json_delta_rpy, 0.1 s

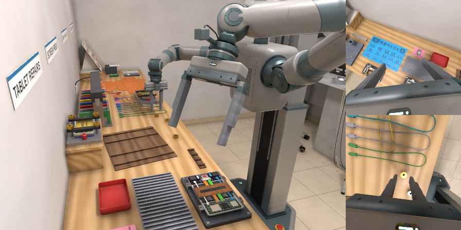R 458 -363 809, 0 0 -100, -100 0 0, 42. L 576 539 1103, 41 25 -88, 52 -85 0, 128. Base. Camera 783 1025 1361, -27 -88 -39, -96 29 1

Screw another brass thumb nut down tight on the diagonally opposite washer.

{"right": {"position": {"x": -0.3, "y": -1.1, "z": -7.8}}}
